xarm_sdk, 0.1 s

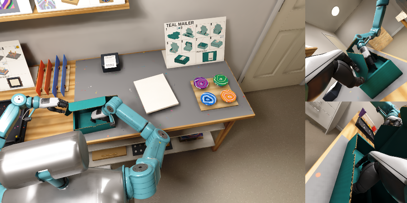R 533 -46 817, 8 -1 -100, 27 96 1, 47, tips 14 3 124, 16 86 125, 7 43 74. L 578 117 921, 3 -53 -85, -2 85 -53, 10, tips 15 -24 124, 17 -54 121, 7 -44 74. Base. Camera -116 -246 1887, 57 -9 -82, -16 -99 0
right.set_servo_cartesian([533.4, -46.2, 816.8, 179.4, 4.4, 164.1])
right.set_gripper_position(413)
right.move_thumb(14.4, 3.0, 124.2)
right.move_index(15.7, 85.9, 125.2)
right.move_middle(6.6, 43.5, 74.1)
left.set_servo_cartesian([578.2, 116.7, 921.1, -147.9, 0.8, -178.1])
left.set_gripper_position(92)
left.move_thumb(15.4, -23.5, 124.2)
left.move_index(16.9, -54.3, 121.4)
left.move_middle(6.7, -43.5, 73.9)
base.move(0.0, 0.0, 0.0)

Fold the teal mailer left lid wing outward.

right.set_servo_cartesian([533.6, -47.5, 803.9, 179.7, 4.0, 163.8])
right.set_gripper_position(269)
right.move_thumb(15.4, 13.0, 124.2)
right.move_index(15.1, 88.5, 125.5)
right.move_middle(6.6, 43.5, 73.9)
left.set_servo_cartesian([583.4, 84.6, 915.4, -146.1, 0.4, -179.1])
left.set_gripper_position(197)
left.move_thumb(14.7, -23.7, 124.2)
left.move_index(14.9, -79.3, 126.4)
left.move_middle(6.6, -43.5, 74.0)
base.move(0.1, -0.2, 0.0)
